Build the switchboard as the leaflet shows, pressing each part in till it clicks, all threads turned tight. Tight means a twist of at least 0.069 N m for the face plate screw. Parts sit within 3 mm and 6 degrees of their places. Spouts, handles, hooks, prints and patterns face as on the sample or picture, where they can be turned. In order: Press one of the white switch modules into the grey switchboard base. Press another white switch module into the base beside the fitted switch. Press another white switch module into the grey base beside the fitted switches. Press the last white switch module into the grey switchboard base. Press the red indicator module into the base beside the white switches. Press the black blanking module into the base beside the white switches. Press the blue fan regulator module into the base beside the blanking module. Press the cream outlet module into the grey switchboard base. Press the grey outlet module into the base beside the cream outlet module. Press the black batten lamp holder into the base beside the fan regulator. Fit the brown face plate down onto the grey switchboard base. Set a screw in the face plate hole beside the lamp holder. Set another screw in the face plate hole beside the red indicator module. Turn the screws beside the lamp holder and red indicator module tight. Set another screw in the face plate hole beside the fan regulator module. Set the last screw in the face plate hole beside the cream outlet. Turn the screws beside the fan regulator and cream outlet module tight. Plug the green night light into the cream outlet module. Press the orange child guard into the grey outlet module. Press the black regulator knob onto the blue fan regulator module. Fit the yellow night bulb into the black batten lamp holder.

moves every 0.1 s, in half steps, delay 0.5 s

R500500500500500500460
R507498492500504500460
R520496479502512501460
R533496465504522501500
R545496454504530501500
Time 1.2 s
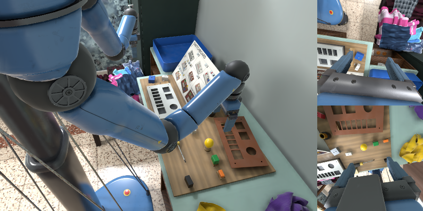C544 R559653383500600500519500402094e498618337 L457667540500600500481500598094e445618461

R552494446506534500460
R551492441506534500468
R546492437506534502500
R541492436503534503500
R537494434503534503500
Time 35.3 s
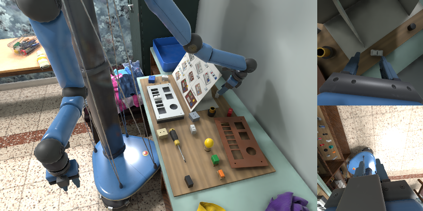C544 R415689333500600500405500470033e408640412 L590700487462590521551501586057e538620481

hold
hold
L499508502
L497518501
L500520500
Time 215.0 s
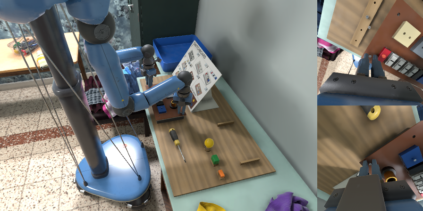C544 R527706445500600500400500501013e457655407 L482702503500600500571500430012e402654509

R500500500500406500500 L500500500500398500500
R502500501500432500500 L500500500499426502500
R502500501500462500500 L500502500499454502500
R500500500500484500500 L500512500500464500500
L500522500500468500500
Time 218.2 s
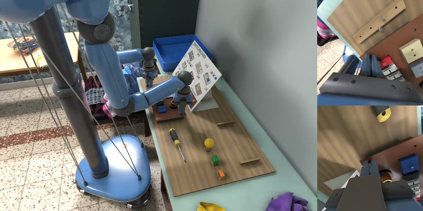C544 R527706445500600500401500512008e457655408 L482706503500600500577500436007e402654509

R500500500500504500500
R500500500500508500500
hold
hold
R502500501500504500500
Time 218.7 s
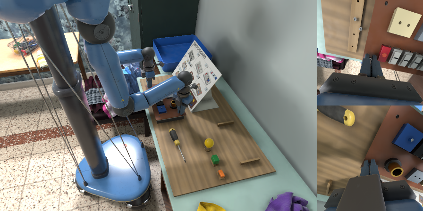C544 R527706445500600500423500564007e457655408 L482706503500600500529500404007e402654509

R502500501500508500500
hold
hold
R500500500500500500506 L500500500500500500505
hold
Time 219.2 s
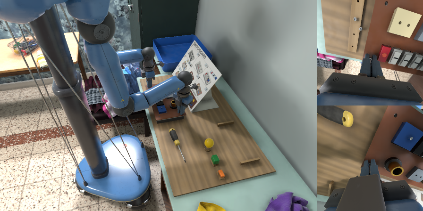C544 R527706445500600500426500567007e457655408 L482706503500600500529500404007e402654509

hold
hold
hold
hold
L500498500500498500500
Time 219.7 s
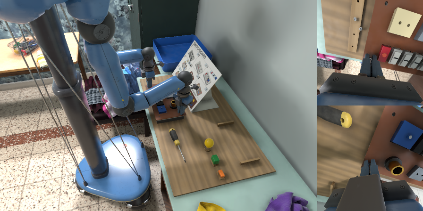C544 R527706445500600500428500569007e457655408 L482706503500600500529500404007e402654509

L500484500500484500500
L500472500500464500500
L500480500500432500500
L500494500500406500500
L500498500500394500500
L500500500500392500500
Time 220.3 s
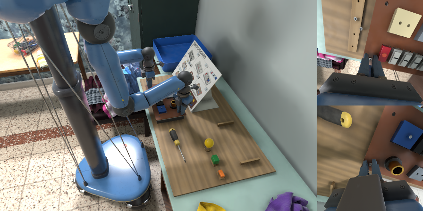C544 R527706445500600500428500569013e457655408 L482705503500600500532500405012e402654509

L500500500500392500500
L500500500500390500500
L500500500500390500500
L500500500500398500500
L500500500500426500500
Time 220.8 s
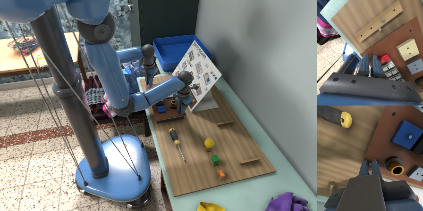C544 R527706445500600500428500569013e457655408 L482702503500600500589500455012e403654509

L500502500500454500500
L498512499500464500500
L498520499500468500500
L500518500500480500500
L500510500
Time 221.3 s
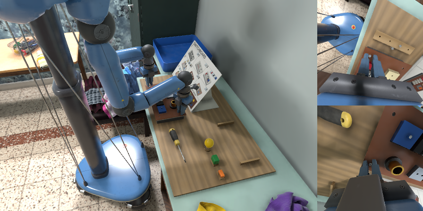C544 R527706445500600500428500569013e457655408 L482702503500600500584500554012e403654509

L500504500
hold
L500500500500500500495
hold
L500500500500500500495
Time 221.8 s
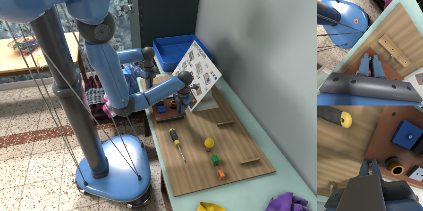C544 R527706445500600500428500569013e457655408 L482706503500600500569500572012e402654509

hold
L500500500500500500497
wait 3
L500500500500508500497
L500500500500548500500
L500500500500588500500
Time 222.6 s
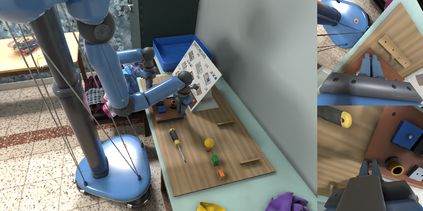C544 R527706445500600500428500569013e457655408 L482706503500600500569500572008e402654509

L500500500500606500500
L500500500500608500500
L500500500500608500500
L500500500500610500500
L500500500500610500500
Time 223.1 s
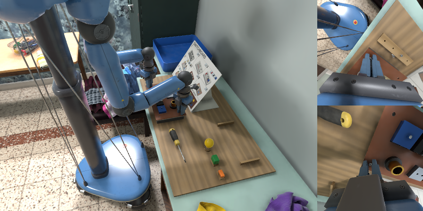C544 R527706445500600500428500569013e457655408 L482706503500600500580500561008e402654509

L500500500500610500500
L500500500500608500500
L500500500500598500500
L500500500500560500500
L498500499500522500500
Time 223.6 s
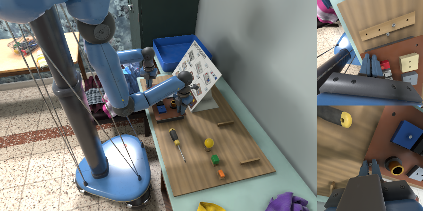C544 R527706445500600500428500569013e457655408 L482706503500600500593500463008e402654509

hold
hold
L498500499500504500500
L498500499500506500500
L500500500500504500500
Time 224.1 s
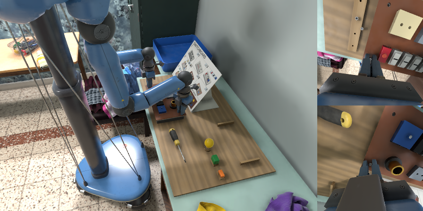C544 R527706445500600500428500569013e457655408 L482706503500600500531500405007e402654509

hold
hold
L500500500500500500505
hold
hold
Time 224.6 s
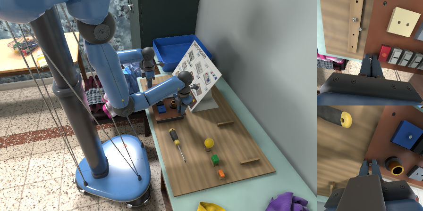C544 R527706445500600500428500569013e457655408 L482706503500600500527500404007e402654509

hold
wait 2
L500492500500492500500
L500476500500476500500
L500474500500448500500
L500486500500418500500
